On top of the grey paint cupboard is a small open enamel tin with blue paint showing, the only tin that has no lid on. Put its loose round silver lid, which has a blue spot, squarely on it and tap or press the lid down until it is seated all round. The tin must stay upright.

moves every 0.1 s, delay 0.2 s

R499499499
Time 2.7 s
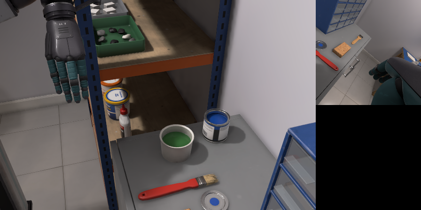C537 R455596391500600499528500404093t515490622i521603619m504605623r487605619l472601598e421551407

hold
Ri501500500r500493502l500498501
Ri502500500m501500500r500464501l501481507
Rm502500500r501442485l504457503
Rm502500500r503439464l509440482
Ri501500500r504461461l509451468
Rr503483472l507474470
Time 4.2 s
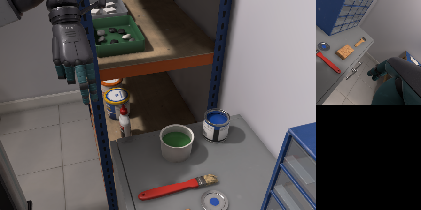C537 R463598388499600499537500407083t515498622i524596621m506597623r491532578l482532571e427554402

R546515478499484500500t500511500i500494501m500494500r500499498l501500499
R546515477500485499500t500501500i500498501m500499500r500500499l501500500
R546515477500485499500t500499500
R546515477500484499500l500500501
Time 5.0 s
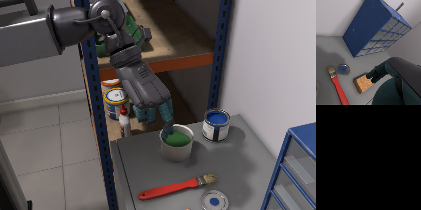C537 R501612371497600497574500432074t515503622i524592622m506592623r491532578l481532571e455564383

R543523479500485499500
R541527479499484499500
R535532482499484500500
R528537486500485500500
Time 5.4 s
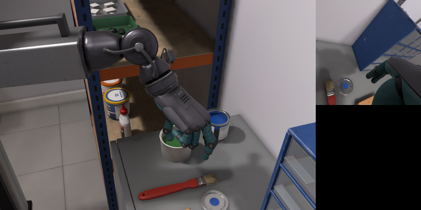C537 R519621362497600496587500450074t515503622i524592622m506592623r491532578l481532571e470572372

R518535491500486499500
R507529495500489499500
R501518498500493499500
R499507499
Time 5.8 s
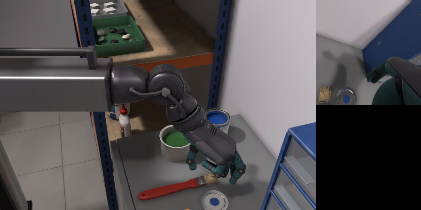C537 R530636358498600495595500470074t515503622i524592622m506592623r491532578l481532571e477584365

hold
hold
hold
hold
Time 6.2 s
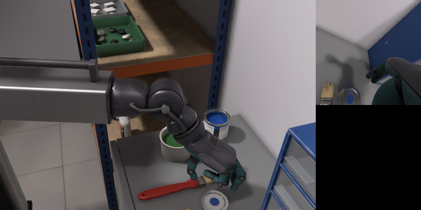C537 R529639358499600495596500473074t515503622i524592622m506592623r491532578l481532571e477586364

hold
R499499498
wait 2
R500500499
R501507498
R502516497
R504526496
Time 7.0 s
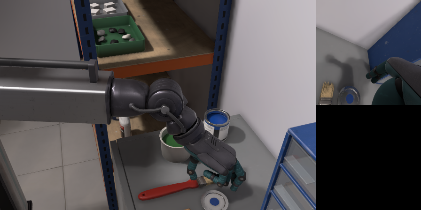C537 R529639357499600495596500473074t515503622i524592622m506592623r491532578l481532571e477587364

R504532496
R503530497
R501523498
R500515498
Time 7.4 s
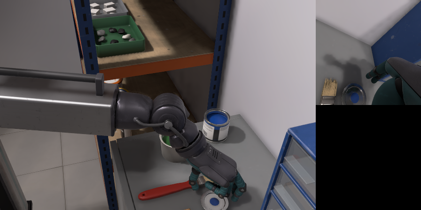C537 R531651356498600495596500473074t515503622i524592622m506592623r491532578l481532571e479597363

R499510499
R499506499
hold
hold
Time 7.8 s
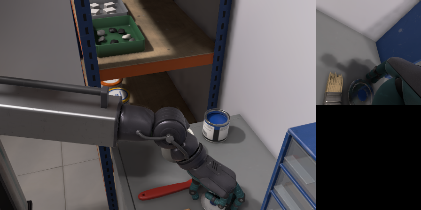C537 R531656356498600495596500473073t515504622i524592622m506592623r491532578l481532571e479600363

R499502498t500504500i500496501m500497500
R499499498t500505500i500495501m500495500
R499498499t500505500i500495500
Ri500497500m500495500
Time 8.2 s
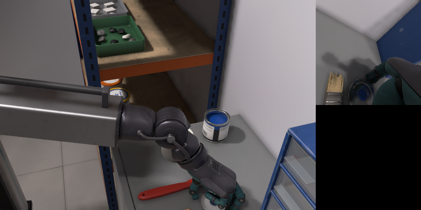C537 R531656356497600495596501473072t515504622i524590623m506591623r491532578l481532571e480600362

Rt500503500i500497500m500495500
Ri500494500m500495500
Rt500503500m500495500
Rt500498500i500501500m500495500
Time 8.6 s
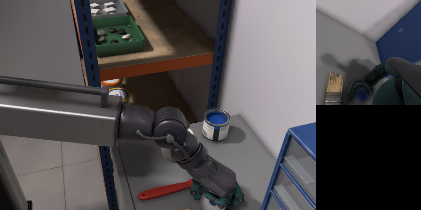C537 R531655356498600495596500473062t515508622i524586623m506584623r491532578l481532571e479600363

Ri500502500m500495500
Rm500495500
Ri500501500m500495500
Rm500495500
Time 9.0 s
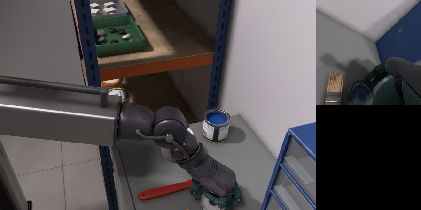C537 R531655356499600495596500473060t515507622i524585623m506579623r491532578l481532571e479600363

Rm500494500
Rt500505500i500497500m500498499l501500500
Rt501509500i499495500m500497499r500499496l501500497
Rt501512499i499494500m500496498l502499496
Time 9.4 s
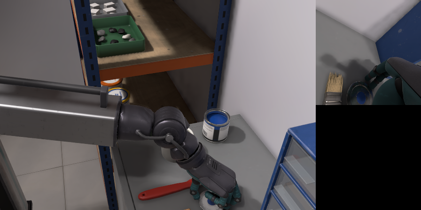C537 R531655356499600495596500473059t515506622i524585623m506575623r491532578l481532571e479600363

Rr500499496
R500498498r500499496l502500496
R500495498r500499496l502500496
R499487499r500499496
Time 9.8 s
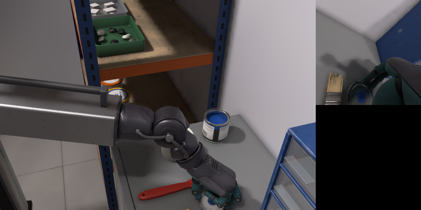C537 R531655356498600495596500473053t515512622i523581623m506578623r492531574l482531567e479600363

R499477500501500500500r500499496l501499496
R499464501
R500454503501500499500r500499496l500499496
R501449513501500499500r500499496l500500497
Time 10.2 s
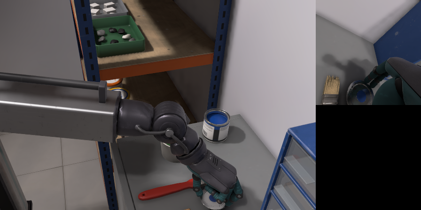C537 R531649356498600495596500473051t516513622i523579623m506579623r492529570l483531561e479592363

R503453524
R506465538501500500500r500500496
R507478547
R508490553502500500500
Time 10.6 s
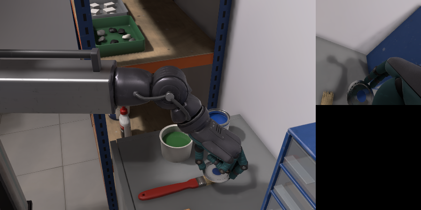C537 R532629364499600496596500473051t516513622i523579623m506579623r492528567l483530558e480577371

R508497554
R509500555
R508501555
R508502554502499499500
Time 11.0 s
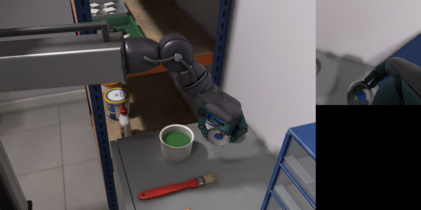C537 R536626386499600498596500473051t516513622i523579623m506579623r492528565l483530557e483574390

R507501550
R506500540
R504500528501500500500
R502500514
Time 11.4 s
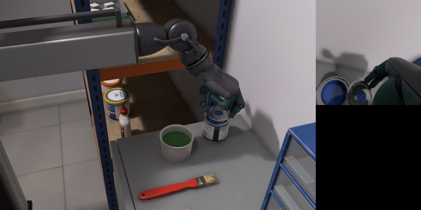C537 R539626408500600499597500474051t516513622i523579623m506579623r492528565l483530557e487575407

hold
R499499500
R499499499
R499500499
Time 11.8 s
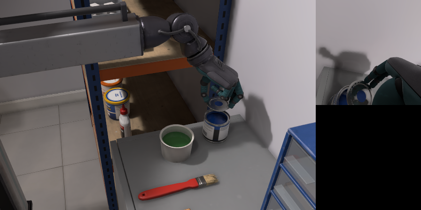C537 R540627414500600499596500474051t516513622i523579623m506579623r492528565l483530557e487575411

R500507498
R500514498
R501519498
R500520498
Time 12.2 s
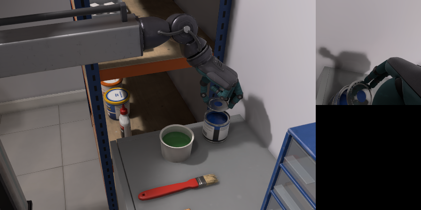C537 R540629414500600500597500474051t516513622i523579623m506579623r492528565l483530557e487578410

R500515499
R499509499
R499503499
hold
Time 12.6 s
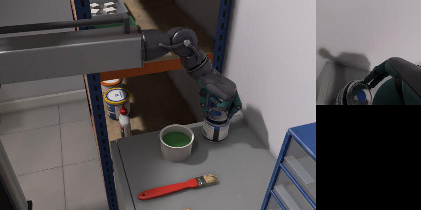C537 R540636414500600500597500474051t516513622i523579623m506579623r492528565l483530557e488584410

hold
R500502499
R500504499
R500506499
R500508499
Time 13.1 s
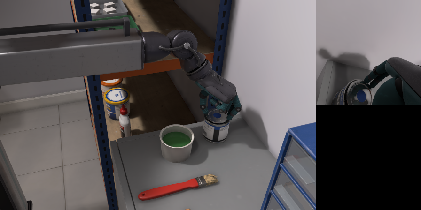C537 R540637414500600500597500474051t516513622i523579623m506579623r492528565l483530557e488584410

R499508499
hold
hold
R500504499
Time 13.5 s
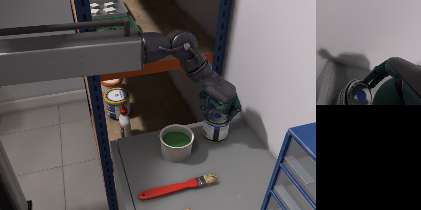C537 R540638414500600500597500474051t516513622i523579623m506579623r492528565l483530557e488585410

R500501499
R499499499
R499497499
hold
hold
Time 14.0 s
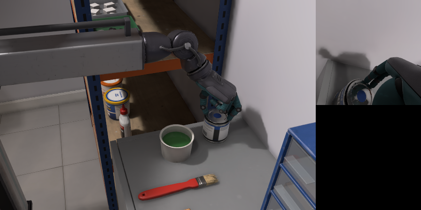C537 R540637414499600500596501474051t516513622i523579623m506579623r492528565l483530557e488584410

hold
Rt500504499i500501500m500493499
R499499498t499500499i500504500m500499499r500500503l500500502
Rt499496500i501507500m500506500r499502510l500501508
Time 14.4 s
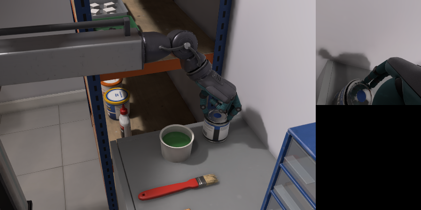C537 R540637414500600500597500474051t516513622i523579623m506579623r492528565l483530557e488584410

Rt499495500i501507500m500508500r499502509l499502512
Rt500495500
Rr500501503
R500497499t500499500r500501503l500501503
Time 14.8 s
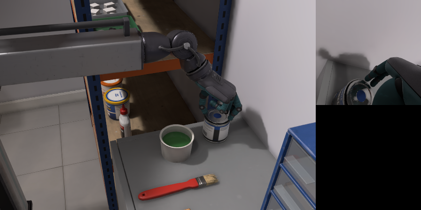C537 R540637414500600500597500474062t515509622i524586623m506585623r491530574l482531566e488584410

R499493499
R498486498
R496478497t500498500i500502500m500502500
R491470493t500495500i500505499m500506500
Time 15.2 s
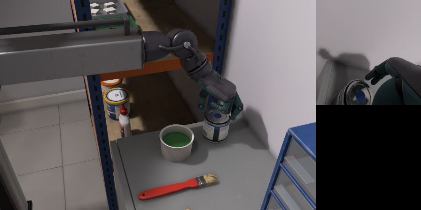C537 R540635414500600500597500474065t515508622i524587623m506587623r491531578l481532570e487582410

R486464490t500493500i500507499m500508500
R482462487t500494500
R481465487
R484473488
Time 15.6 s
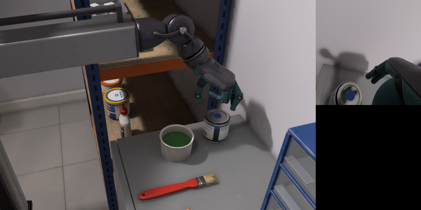C537 R536623411500600500597500474076t515502622i524593622m506594623r491531578l481532570e482570407

R489480491
R495490495
hold
hold
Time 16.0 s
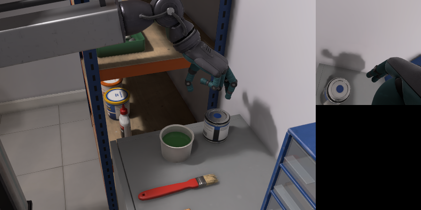C537 R531613407500600500597500474080t515500622i524595622m506595623r491531578l481532570e478563404

R499499498
hold
hold
hold
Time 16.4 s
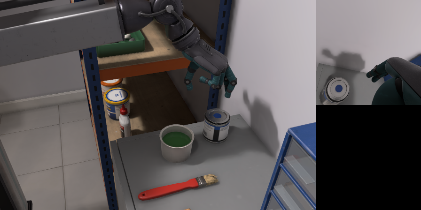C537 R531612407500600500597500474080t515500622i524595622m506595623r491531578l481532570e478563404

R499498498
hold
hold
hold
hold
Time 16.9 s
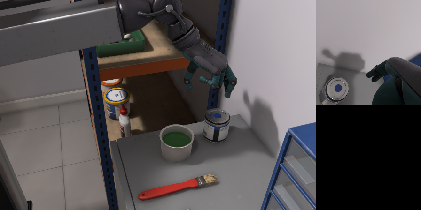C537 R530612407500600500597500474080t515500622i524595622m506595623r491531578l481532570e478563404

hold
hold
hold
hold
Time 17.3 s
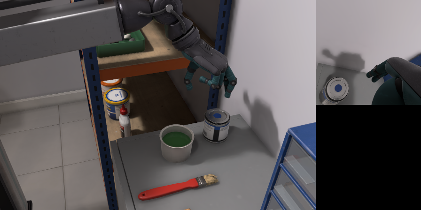C537 R530612407500600500597500474080t515500622i524595622m506595623r491531578l481532570e478563404

hold
hold
hold
hold
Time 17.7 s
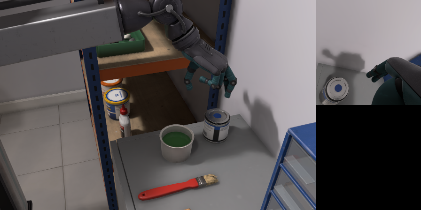C537 R530612407500600500597500474080t515500622i524595622m506595623r491531578l481532570e478563404

done
